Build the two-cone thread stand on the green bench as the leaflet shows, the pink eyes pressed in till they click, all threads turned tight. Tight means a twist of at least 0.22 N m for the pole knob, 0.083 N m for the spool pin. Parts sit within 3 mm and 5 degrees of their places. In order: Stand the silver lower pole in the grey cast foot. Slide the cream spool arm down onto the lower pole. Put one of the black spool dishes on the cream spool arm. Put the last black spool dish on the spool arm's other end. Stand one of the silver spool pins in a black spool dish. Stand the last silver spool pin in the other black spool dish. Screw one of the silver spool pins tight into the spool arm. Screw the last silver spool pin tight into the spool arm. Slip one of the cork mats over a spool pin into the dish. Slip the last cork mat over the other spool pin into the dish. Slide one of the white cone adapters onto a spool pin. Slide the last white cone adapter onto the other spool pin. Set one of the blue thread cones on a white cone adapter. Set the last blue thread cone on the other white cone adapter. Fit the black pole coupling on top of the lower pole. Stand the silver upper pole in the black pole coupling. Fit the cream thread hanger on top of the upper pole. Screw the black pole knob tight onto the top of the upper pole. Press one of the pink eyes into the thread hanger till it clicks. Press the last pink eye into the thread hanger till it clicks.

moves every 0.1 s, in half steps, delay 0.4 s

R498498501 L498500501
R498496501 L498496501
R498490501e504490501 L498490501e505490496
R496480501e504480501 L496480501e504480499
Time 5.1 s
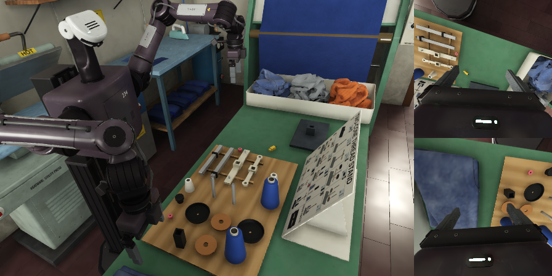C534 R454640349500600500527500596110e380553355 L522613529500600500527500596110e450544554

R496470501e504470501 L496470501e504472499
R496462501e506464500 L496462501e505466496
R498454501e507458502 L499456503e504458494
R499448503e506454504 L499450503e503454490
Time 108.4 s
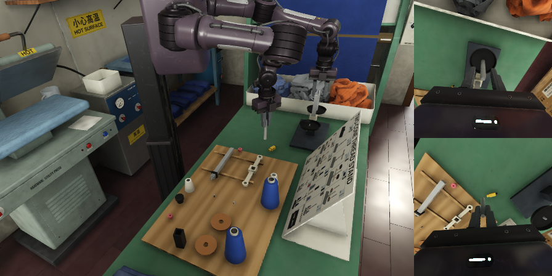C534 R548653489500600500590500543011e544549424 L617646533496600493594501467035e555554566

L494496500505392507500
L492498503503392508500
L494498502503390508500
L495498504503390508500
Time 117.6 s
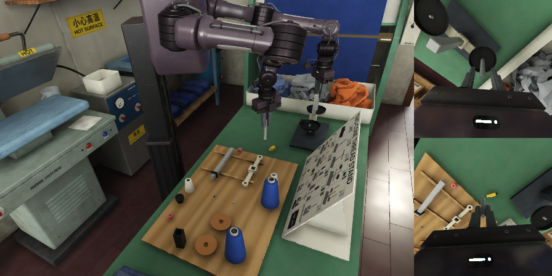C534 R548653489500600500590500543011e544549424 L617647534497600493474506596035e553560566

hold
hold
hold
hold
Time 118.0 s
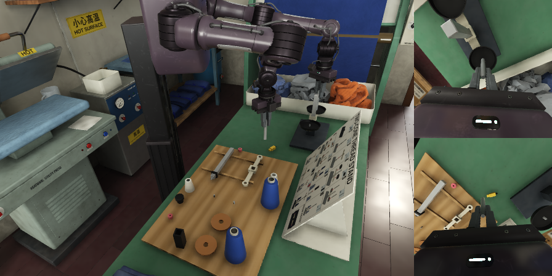C534 R548653489500600500590500543011e544549424 L617647534497600494450504586012e553560565

L492496503
hold
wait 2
L492496501499522498500
L492496501499548496500
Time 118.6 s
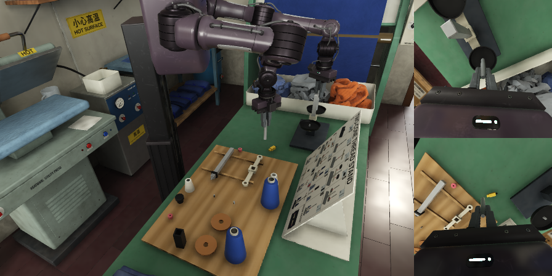C534 R548653489500600500590500543011e544549424 L617647534497600494450504587011e553560566

L494496500496578495500
L494496500496602495500
L494496500497612492500
L494494500497614492500
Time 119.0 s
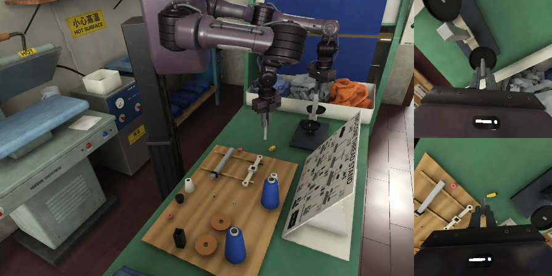C534 R548653489500600500590500543011e544549424 L617647534497600493461505592011e553560567

L494494500497614492500e505472485
L492494503497614492500
L491496505497614492500e510472486
L493496505497614492500
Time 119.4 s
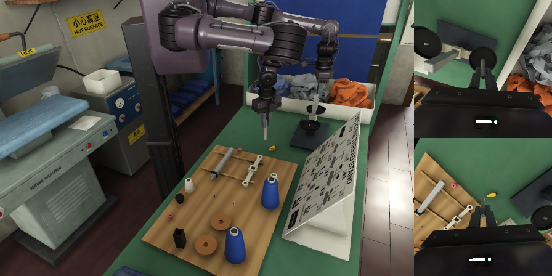C534 R548653489500600500590500543011e544549424 L617647533497600493536508593011e554558567

L493494505499614492500
L494494507499614492500
L494496507497614492500
L496496506497614492500
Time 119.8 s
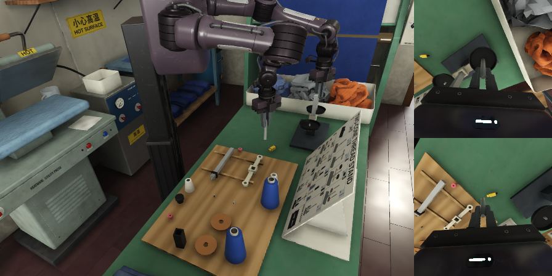C534 R548653489500600500590500543011e544549424 L617647533497600492594506533011e555553567

L496494506499614492500
L496494508499614492500
L496496508497614492500
L496496508497612491500e502490493
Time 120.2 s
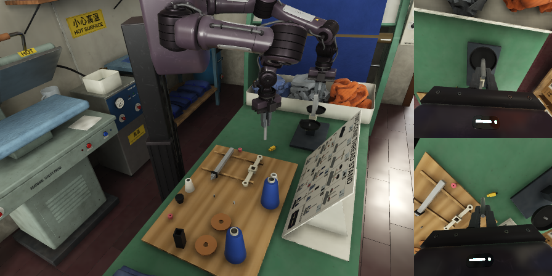C534 R548653489500600500590500543011e544549424 L616647533496600492586499449011e555548567

L498496507497612491500e500506494
L498496505497614491500e501506491
L498496505497614492500e500506487
L499496504497614492500e500506487
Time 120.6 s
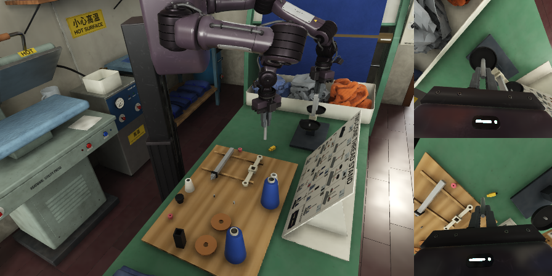C534 R548653489500600500590500543011e544549424 L616647533496600493516494402011e556543566

L499496503497614491500e502508493
L499496503497614491500e500504489
L497498503497614492500e499502485
L496498501497610492523
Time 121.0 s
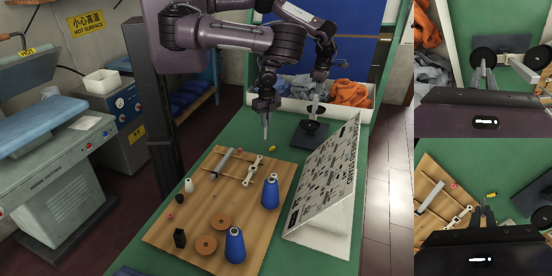C534 R548653489500600500590500543011e544549424 L616647534496600493435492424011e556543567

L498496501498586494500
L496496499499556496500
L496496499499528498500
hold
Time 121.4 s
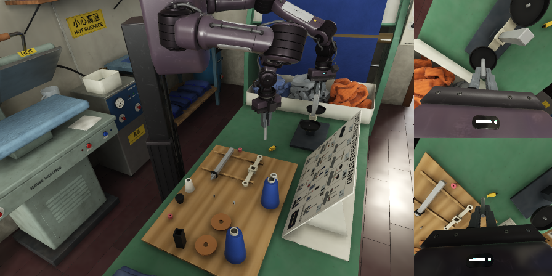C534 R548653489500600500590500543011e544549424 L616647534497600494400497500011e556543567

hold
hold
hold
hold
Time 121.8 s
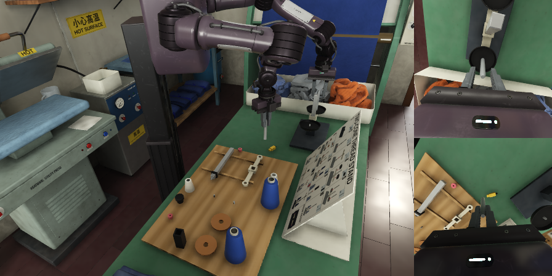C534 R548653489500600500590500543011e544549424 L617646534497600494407500536034e556539566

hold
L497500499
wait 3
L496498501501478502500
L494498502501450504500
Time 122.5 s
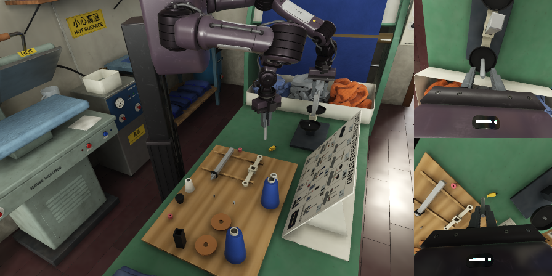C534 R548653489500600500590500543011e544549424 L617647534497600494407499536034e556540565

L494498502502420506500
L496496501504398505500
L494498500505388507500
L494498500505386507500
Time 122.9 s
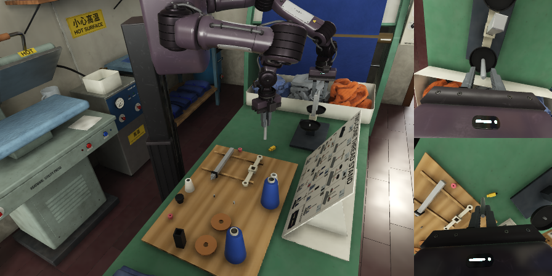C534 R548653489500600500590500543011e544549424 L617647534497600494405499530034e556540565

L493498498503386508500
L493498498503386508500
L496498499505386507500
L496498499505386507500
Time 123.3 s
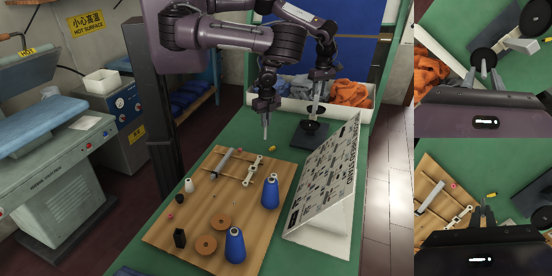C534 R548653489500600500590500543011e544549424 L617647534497600494409494460034e556545567

L495498498503388508500
L495498498503388508500
L493498498505386509500
L496498499505386509500e499504479
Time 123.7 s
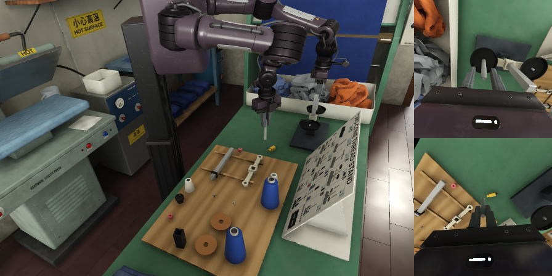C534 R548653489500600500590500543011e544549424 L617647534497600494473493404034e555550567

L495498498503386508500e503496486
L497496499505386507500
L496498501505386507500e500504483
L494500500503386508500
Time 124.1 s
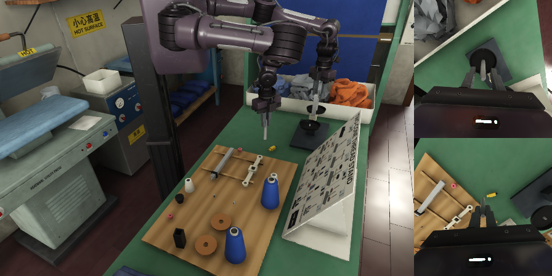C534 R548653489500600500590500543011e544549424 L617647533496600493555497417034e554554566

L496496501503386508500e500504487
L494498502503384508500
L496496501505386507500
L494498502505386509500
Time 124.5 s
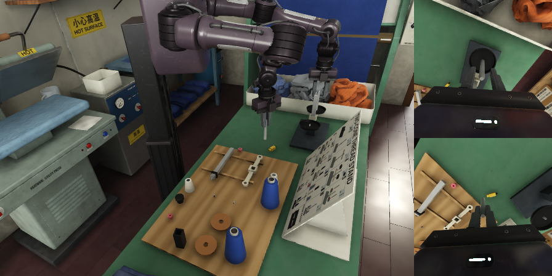C534 R548653489500600500590500543011e544549424 L617647533496600493599503488034e555554566

L494498500503386509500
L494498500503386508500
L492500501505388507500
L492498503505392507466
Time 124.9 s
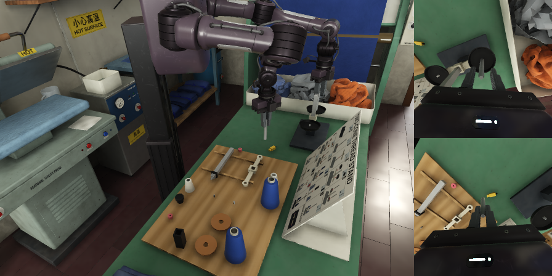C534 R548653489500600500590500543011e544549424 L617647533497600493572507569034e554556566

L492498503502414506500
L494496500501444504500
L494496500501472502500
hold
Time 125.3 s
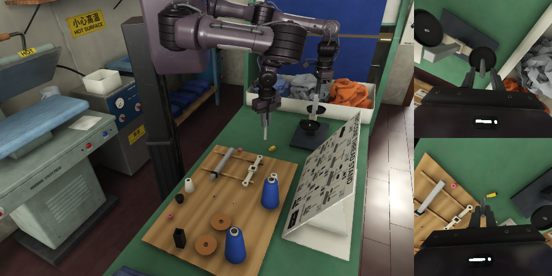C534 R548653489500600500590500543011e544549424 L618647534497600493494507600034e553559565

L494498500
hold
hold
hold
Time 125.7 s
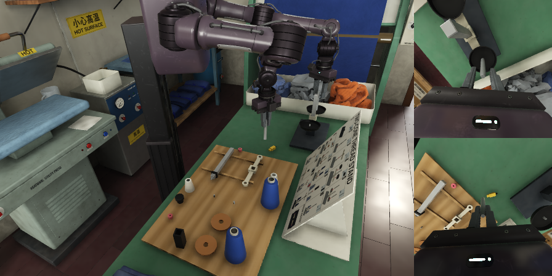C534 R548653489500600500590500543011e544549424 L617647534497600493450504586025e553560565

hold
hold
L492498501
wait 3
L492498501499522498500
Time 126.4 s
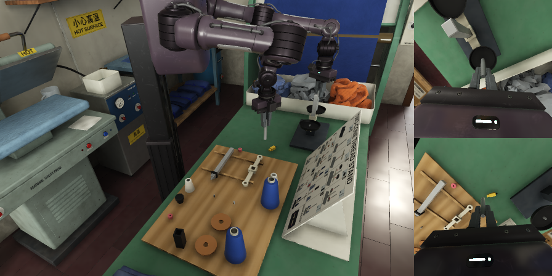C534 R548653489500600500590500543011e544549424 L617647534497600493450504586011e553560565

L494498500499550496500
L493498498498580494500
L493498498497602492500
L494498500497612492500e504480488
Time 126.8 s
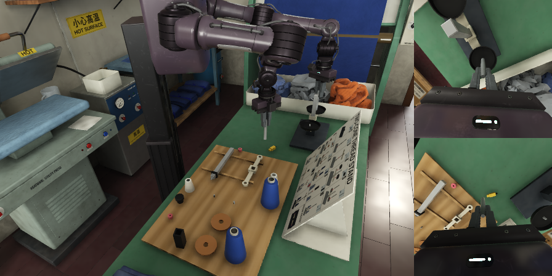C534 R548653489500600500590500543011e544549424 L617647534497600493450504586011e553561566

L494498500497614492500
L492496501497614492500
L492496501499614492500e505478485
L492496503497614492500e506476483
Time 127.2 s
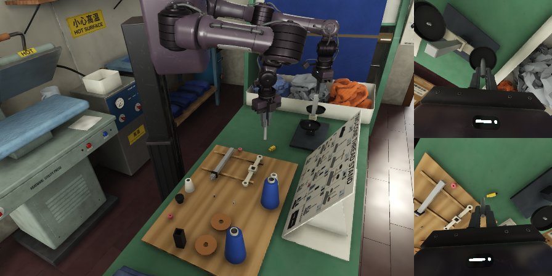C534 R548653489500600500590500543011e544549424 L617647533497600492504508600011e553560567

L493496505497614492500e505480483
L493496505499612492500
L493496505499614492500
L494496507499614492500
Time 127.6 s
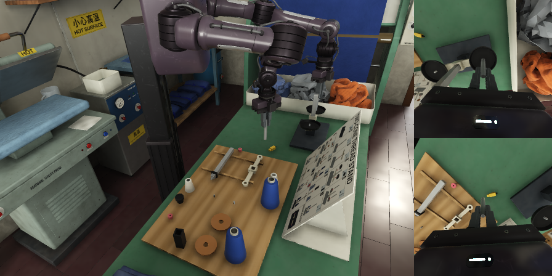C534 R548653489500600500590500543011e544549424 L617647533497600492579507561011e554555567

L494496507497614492500
L496496508497614492500
L496496506499614492500
L496496506499612492500
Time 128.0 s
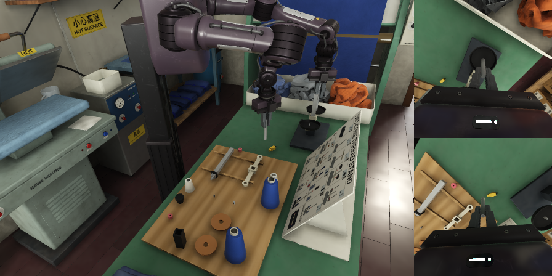C534 R548653489500600500590500543011e544549424 L616647532496600492598502479011e555551567

L498496505499612492500
L498496505497614492500e502494482
L498498505497614492500
L498498505497614491500e501502491
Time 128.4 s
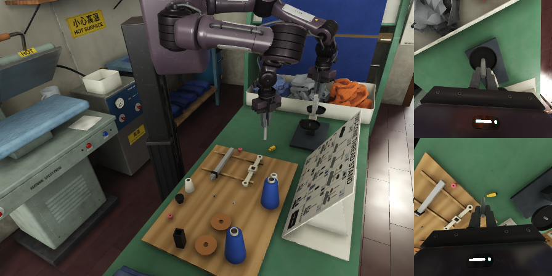C534 R548653489500600500590500543011e544549424 L616647533496600493547495412011e556546567

L497498503497614491500e502512493
L499498503497614492500e500514487
L498498501497614492500e499508485
L498498501497614491500e500500489
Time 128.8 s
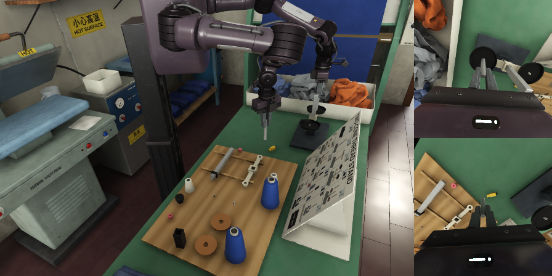C534 R548653489500600500590500543011e544549424 L616647534496600493473492404011e556542566

L496498499497610492524e499498485
L496498499498586494500
L496498499499556496500
L496498499499528498500
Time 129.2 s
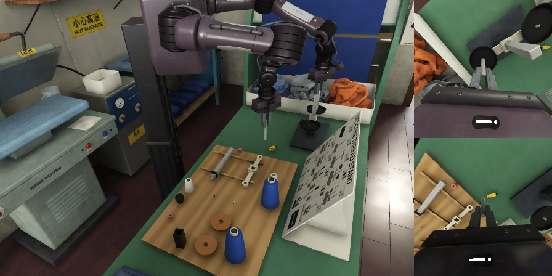C534 R548653489500600500590500543011e544550424 L616647534496600493405494469011e556543567

hold
hold
hold
hold
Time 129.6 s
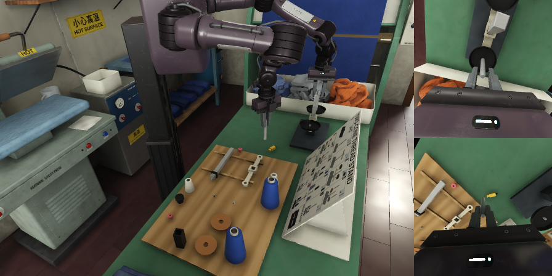C534 R548653489500600500590500543011e544549424 L617647534497600494405499532031e556541566

hold
hold
L498498501
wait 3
L496498499501476502500
